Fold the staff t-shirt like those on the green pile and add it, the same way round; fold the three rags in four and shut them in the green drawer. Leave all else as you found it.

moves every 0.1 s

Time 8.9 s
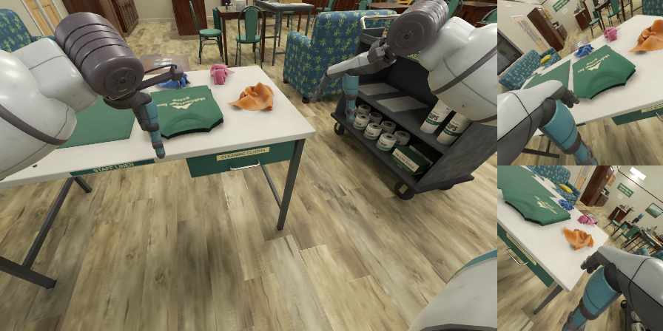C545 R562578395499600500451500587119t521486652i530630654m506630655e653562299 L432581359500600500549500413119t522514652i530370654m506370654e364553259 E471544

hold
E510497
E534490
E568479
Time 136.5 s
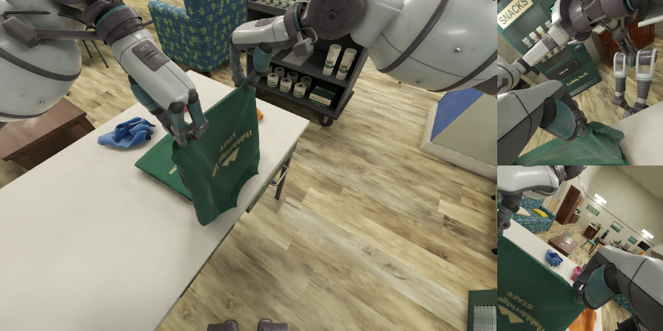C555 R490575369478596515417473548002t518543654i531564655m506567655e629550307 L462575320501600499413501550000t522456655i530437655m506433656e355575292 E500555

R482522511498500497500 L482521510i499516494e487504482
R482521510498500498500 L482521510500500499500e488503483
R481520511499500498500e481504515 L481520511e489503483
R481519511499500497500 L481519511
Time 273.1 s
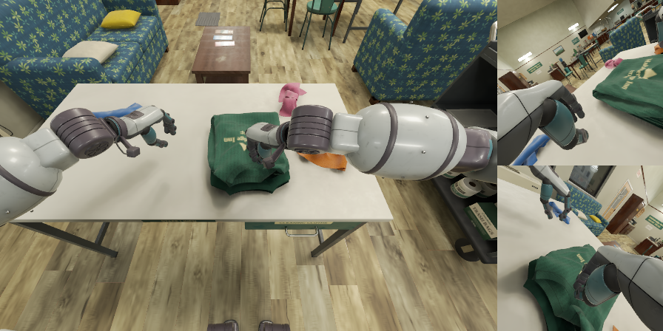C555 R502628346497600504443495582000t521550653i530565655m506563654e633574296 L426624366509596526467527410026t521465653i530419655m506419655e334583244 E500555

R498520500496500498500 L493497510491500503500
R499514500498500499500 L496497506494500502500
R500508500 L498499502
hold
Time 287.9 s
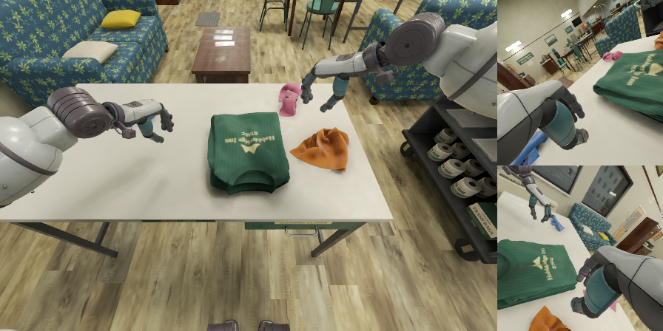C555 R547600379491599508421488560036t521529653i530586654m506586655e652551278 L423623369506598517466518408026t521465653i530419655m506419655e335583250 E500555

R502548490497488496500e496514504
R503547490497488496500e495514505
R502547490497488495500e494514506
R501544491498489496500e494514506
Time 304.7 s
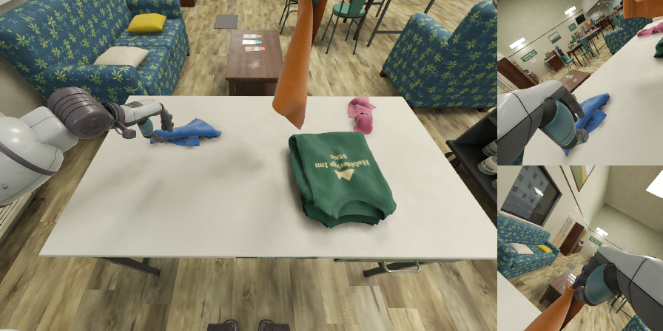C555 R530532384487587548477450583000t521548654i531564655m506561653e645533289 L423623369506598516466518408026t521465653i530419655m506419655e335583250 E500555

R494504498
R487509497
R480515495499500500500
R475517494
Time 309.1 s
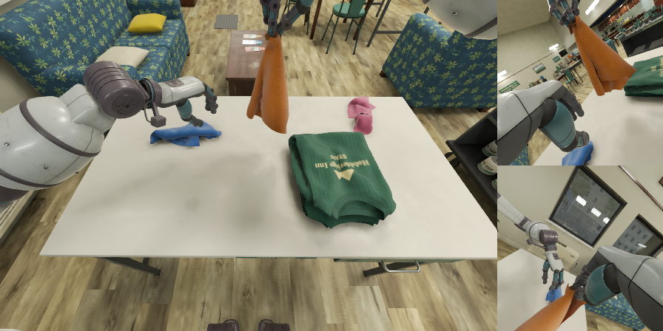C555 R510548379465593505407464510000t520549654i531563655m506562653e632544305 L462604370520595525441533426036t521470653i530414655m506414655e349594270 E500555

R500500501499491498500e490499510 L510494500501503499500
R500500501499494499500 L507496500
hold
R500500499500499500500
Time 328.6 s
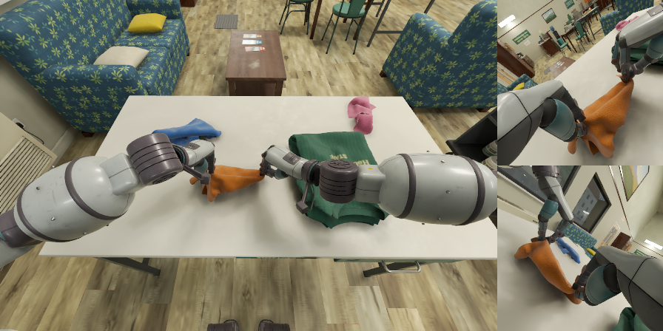C555 R510641344472591531439458568000t520550653i531563655m506561653e649571276 L462636338500600502475502403001t522454654i530433656m506433654e353606262 E500555

Lt499513499i500484499m500484500
Lt499515500i500483500m500485501
Lt499510500i500490499m500492500
Li500497500
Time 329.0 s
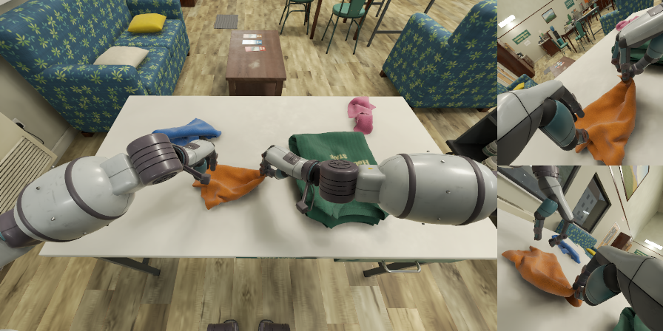C555 R510641344472591531439458568000t520550653i531563655m506561653e649571276 L462636338501600502475502403030t521467653i530416655m506417655e353606262 E500555

hold
hold
hold
Lt500499500
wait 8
R495491501 L491495500501501500500t500503500i500497500m500497500
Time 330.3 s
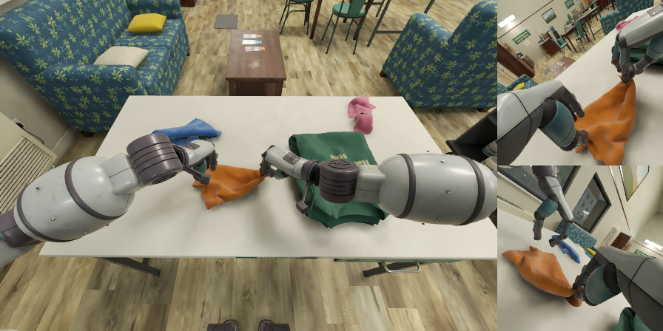C555 R510641344472591531439458568000t520550653i531563655m506561653e649571276 L462636338500600502475502403030t521467653i530417655m506417654e353606262 E500555

R490480503501499501500 L481488500502502500500e480478490
R485468504501498501500 L472482500502503499500
R483462505500498500500 L468479500502504498500
R482459506500498500500e492477522 L470478500503505498500
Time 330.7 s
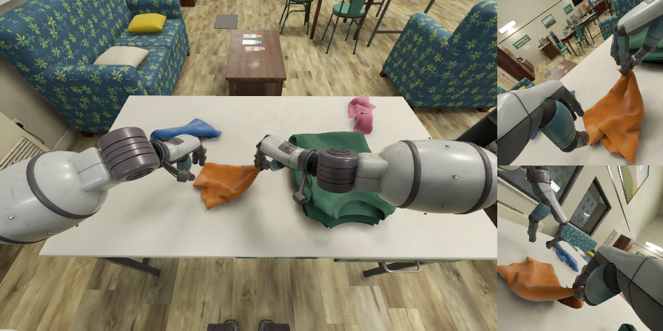C555 R505628346471590531438457566000t520550653i531563655m506561653e647567281 L452629338502600505471505405036t521470653i530414655m506414654e342594255 E500555

R482459507500497500500e491475522 L474479501503505499500
R482459508500496500500e491474521 L478481503504505498500
R481459508500496500500e491472521 L481482506505505498500
R480460508500495500500e489471521 L483484509505506498500
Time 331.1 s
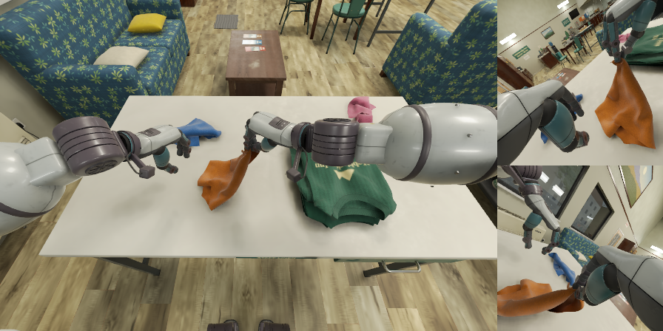C555 R497611349469590530435457562000t520550653i531563655m506561653e643556291 L442621339504599511463512408036t521470653i530414655m506414654e333579247 E500555

R480460509500495500500e488470520 L485483513504505497500
R481459510500494501500e487468518 L486484516504505497500
R482459511500494500500 L488485517505505497500
R485458511500494500500 L490486518506506497500
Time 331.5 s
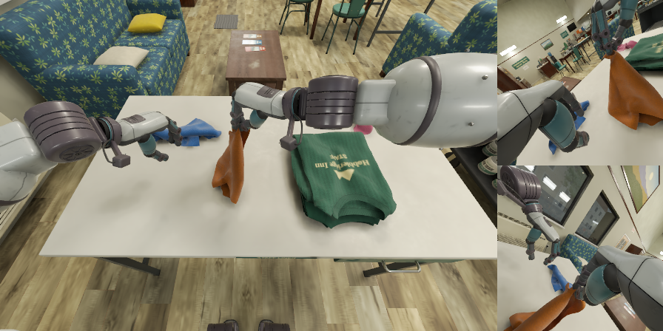C555 R489596352467590528430457557000t519550653i531563655m506561653e638542299 L437615345508598516457518411036t521470653i530414655m506414654e329570243 E500555

R489458512500495500500 L493487518506506497500
R495457514500494501500e495457502 L497489516505506497500
R500457515500494501500 L502491515504506497500
R505457516500494500500 L508491514504506498500
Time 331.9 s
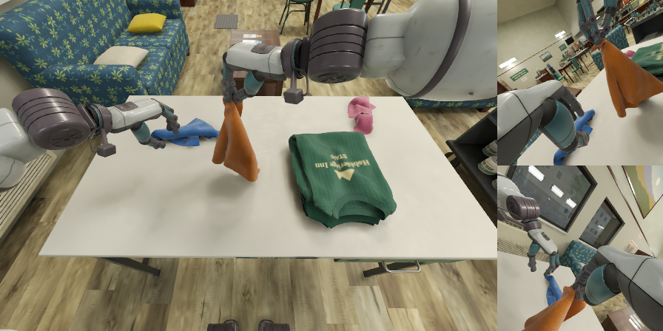C555 R485575358464590524425457550000t519550653i531562655m506561653e635524300 L435609353515596523450528418036t521470653i530414655m506414654e329568243 E500555

R508459517499494500500 L513492513504506498500
R511461519499494500500 L518494511504506497500
R513464519500494500500e502481491 L520495510503505497500
R514467518500495500500e507503494 L521496510503505498500
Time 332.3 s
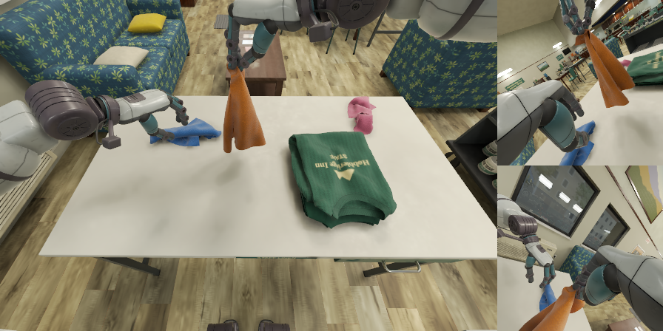C555 R489557366463590521421457543000t519550653i531562655m506561653e635508296 L442606358520594527444534424036t521470653i530414655m506414654e332574248 E500555

R516472516499496500500 L522497509503505498500
R514478513500496500500 L518498507502504499500
R510485509 L513500504501502499500
R505492504500499500500 L506499502501501499500
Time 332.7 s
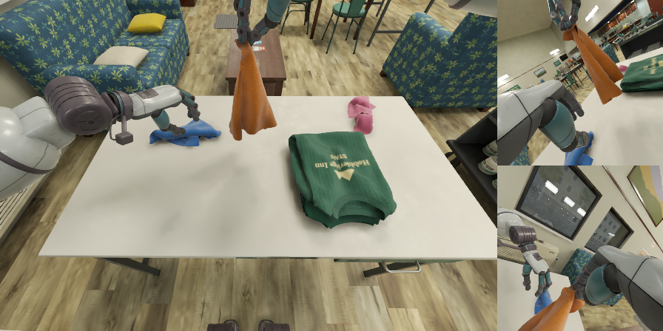C555 R495548371462590519418457539000t519550653i531562655m506561653e637512295 L450605361523593528440537429036t521470653i530414655m506414654e335580254 E500555

hold
hold
hold
hold
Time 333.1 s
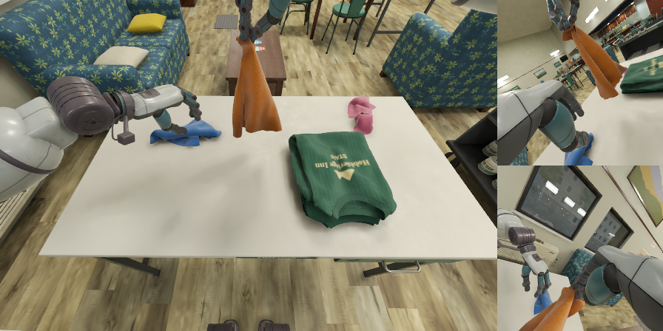C555 R495547371462590519418457539000t519550653i531562655m506561653e637513295 L450605362524593529440537429036t521470653i530414655m506414654e336580254 E500555

hold
hold
hold
hold
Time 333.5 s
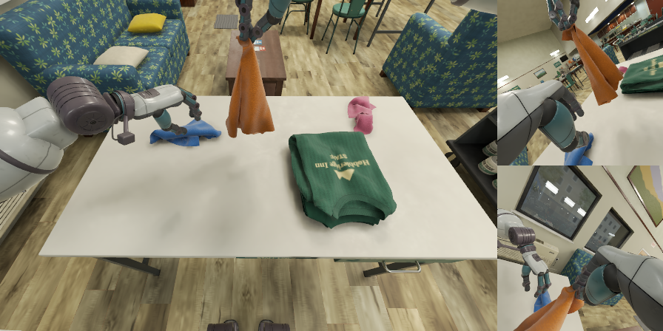C555 R495547371462590519418457539000t519550653i531562655m506561653e637513295 L450605362524593529440537429036t521470653i530414655m506414654e336580254 E500555

hold
hold
hold
hold
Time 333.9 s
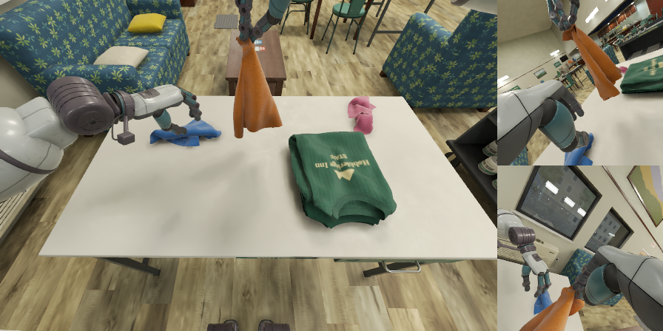C555 R495547371462590519418457539000t519550653i531562655m506561653e637513295 L450605362524593529440537429036t521470653i530414655m506414654e336580254 E500555

hold
hold
hold
R501500501500496500500
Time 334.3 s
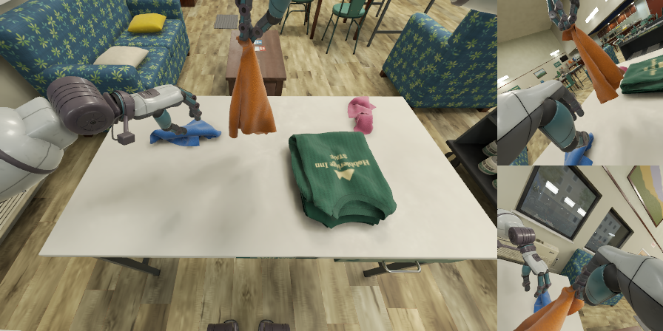C555 R495547371462590519418457539000t519550653i531562655m506561653e637513295 L450605362524593529440537429036t521470653i530414655m506414654e336580254 E500555

R501500502500492500500
R502501502499489500500
R503501502500486500500
R503501502500485500500e493521512
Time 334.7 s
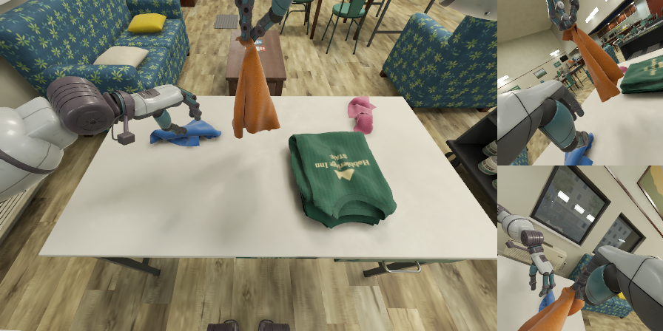C555 R496547371459591513413458525000t519550653i531562655m506561653e636521299 L450605362524593529440537429036t521470653i530414655m506414654e336580254 E500555

R502500502499485500500
R502499502499485500500
R502501501500484500500
R502501502500484500500
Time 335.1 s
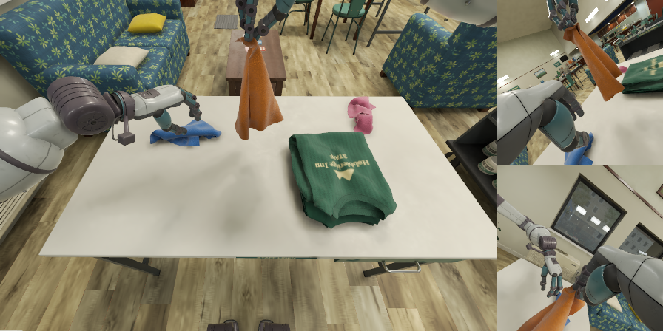C555 R497547371457590503410457505000t518550653i531561655m506561653e632529304 L450605362524593529440537429036t521470653i530414655m506414654e336580254 E500555

R502500502499485500500 L501500500
R502500502499485500500e484507515
R501500502500485500500
R501501502500484499500
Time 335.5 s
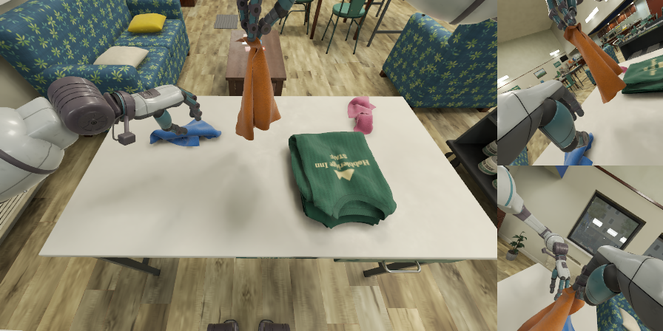C555 R498547372457590493411457485000t518550653i531561654m506561653e626534310 L451605362524593529440537429036t521470653i530414655m506414654e336580254 E500555

R501501501499484499500
R501500502499485499500e480501515
R502501502500485499500
R502500502500485499500e477507516
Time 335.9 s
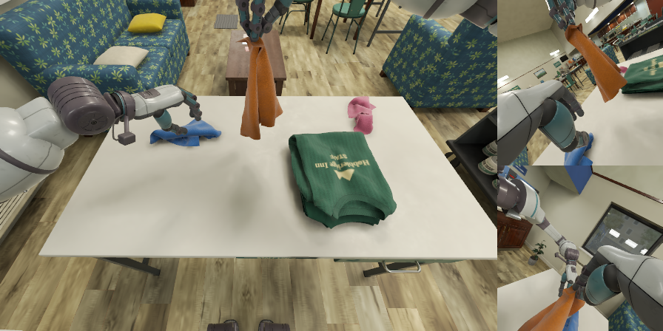C555 R499547372460590484417457464000t518550653i531561654m506561653e617535317 L451605362524593529440537429036t521470653i530414655m506414654e336580254 E500555

R501501501499485499500t505517494e474513517
R501500502499484499500
R501500502500484499500
R500501501500486499500
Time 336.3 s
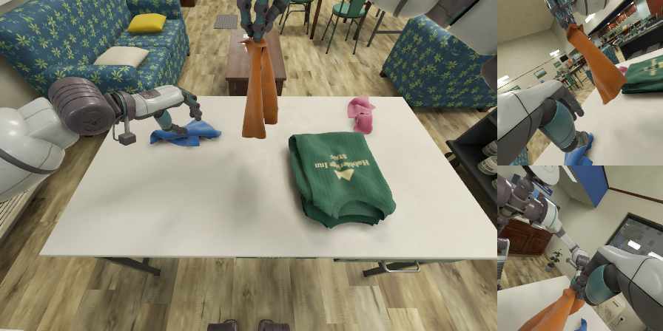C555 R500547372465590475427457446000t518550653i531561654m506561653e606539324 L450605362524593529440537429036t521470653i530414655m506414654e336580254 E500555

R500500501500488499500
R500500501500491499500
R501500500500494499500
L500500500
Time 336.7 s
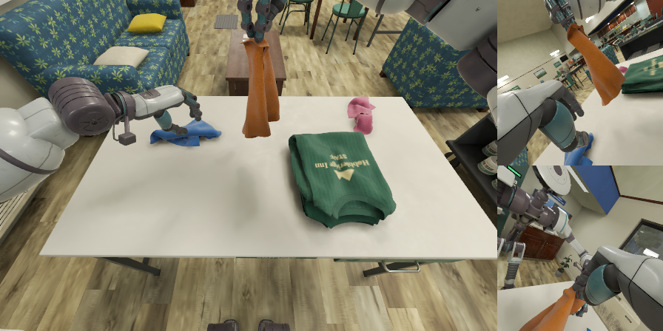C555 R500547372469590470435457437000t518550653i531560654m506561653e600539327 L451605362524593529440537429036t521470653i530414655m506414654e336580254 E500555

R500500500
hold
hold
hold
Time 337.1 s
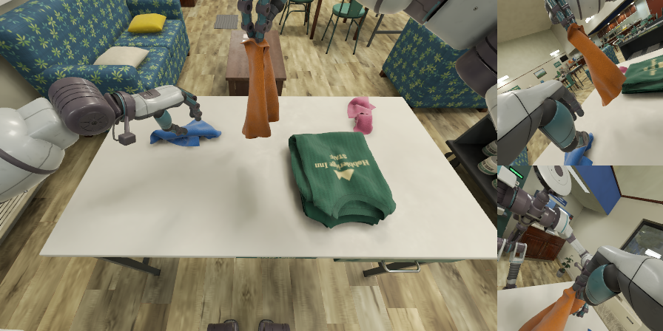C555 R500547372470591470435458436000t518550653i531560654m506561653e599539327 L450605362524593529440537429036t521470653i530414655m506414654e336580254 E500555

hold
hold
hold
hold
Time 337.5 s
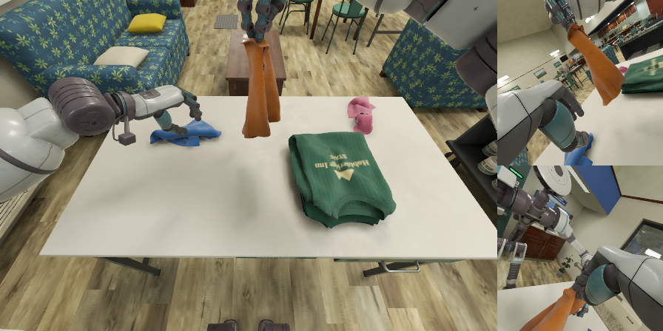C555 R500548372470591470435458437000t518550653i531560654m506561653e599539327 L450605362524593529440537429036t521470653i530414655m506414654e336580254 E500555

hold
hold
hold
hold
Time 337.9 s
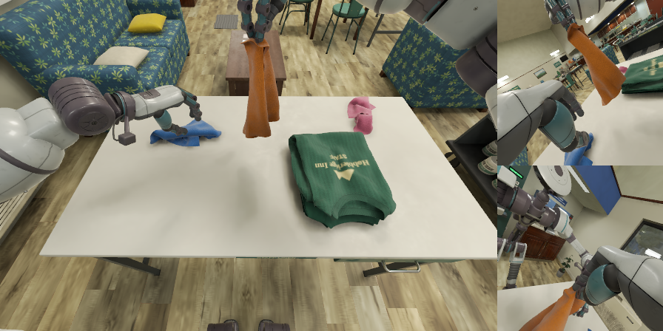C555 R500548372470591470435458437000t518550653i531560654m506561653e600539327 L450605362524593529440537429036t521470653i530414655m506414654e336580254 E500555

R500500500500499500500
hold
hold
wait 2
Lt500499500i500501500
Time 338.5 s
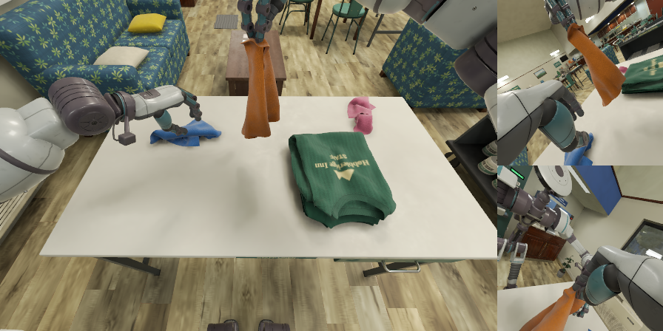C555 R500548372470591470436458436000t518551653i531560654m506561653e599539328 L450605362524593529440537429036t521470653i530414655m506414654e336580254 E500555

R500500502 L502500502498499498500
R500500504 L504500503495498495500t501495499i500504499m500501500
R500500507500500499500 L507500505492497492500t500499500i500501500
R500500509501500499500 L508500507491496490500t500498500i500502500m500501500
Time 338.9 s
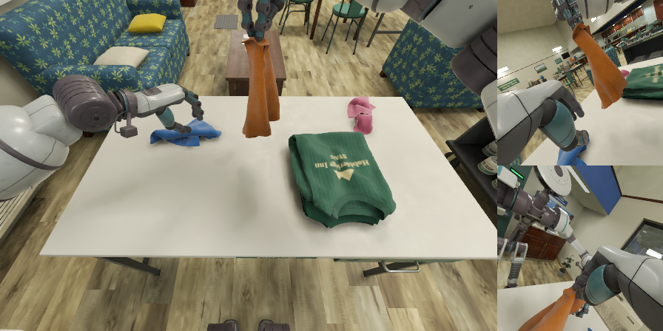C555 R500548374471591470436458436000t518551653i531560654m506561653e598539328 L453605363531592522446536424032t521467653i530416654m506415654e337582256 E500555

R499500509501500499500e495492502 L509501508490496489500t501495499i500503499m500501499
R500500509501500499500e495493502 L509501507490496489500t501490498i500507498m500503499
R500499509501500499500 L509500507490495490500t500502500i500499500m500501500
R500500509501500499500 L509500506490495490500m500500501
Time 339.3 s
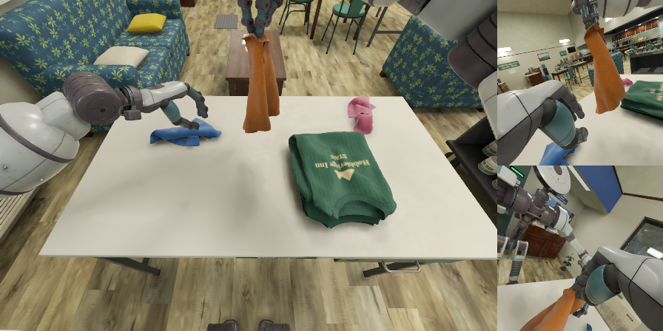C555 R500547378472592471435460435000t518551653i531560654m506561653e595536329 L457605366545589510457531415025t522463652i530419654m506416654e340587260 E500555

R500500508501500499500 L510501507490496489500
R500500508501500499500 L509502507490496489500t500503501
R500499509501500499500 L509501507490496489500e506508506
R499499509502500499500 L509501506491496489500
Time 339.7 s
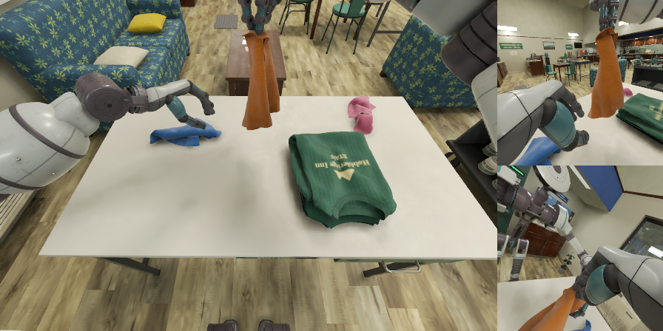C555 R500547382473592473435461435000t518551653i531560654m506561653e592535331 L462605368558581500467524409032t521468653i530416654m506415654e344591263 E500555

R499500509 L509501506491495490500
R500500508501500499500 L510501506490495490500
R500500509501500498500 L510502506490496489500
R500500509 L509502507490496489500
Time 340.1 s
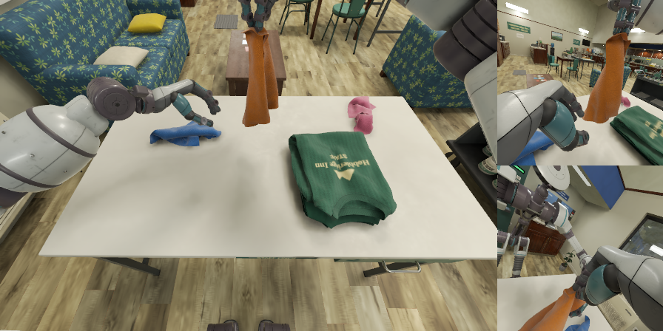C555 R500547386474593474434464434000t518551653i531560654m506562653e588534332 L467605370571570493476515404032t521468653i530416654m506416654e347595265 E500555

R499500509501500499500 L509502506490496489500
R500500509501500499500 L509501506490495490500
R500500508501500499500e493494501 L509501505491496491500
R500500506501500499500e494492502 L507501504493497492500
